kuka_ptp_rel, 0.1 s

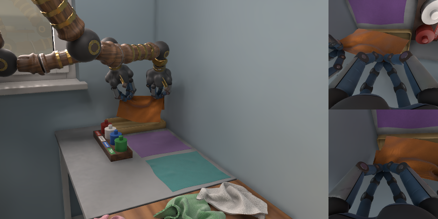R joints -19 35 7 56 17 -65 -107, 855 66 982, 33 42 -85, -48 85 23, 6, tips 0 -13 178, 11 -2 177, -1 13 178, -12 2 177. L joints -12 9 -8 95 -19 -84 45, 697 123 981, 43 20 -88, -79 -38 -47, 8, tips 0 15 177, 13 1 177, -1 -13 177, -13 0 177. Torso joints 629. Base. Camera -47 -1023 1341, 63 72 -30, 76 -65 3

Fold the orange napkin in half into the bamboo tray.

R: GRIP(0.0)
L: GRIP(0.0)
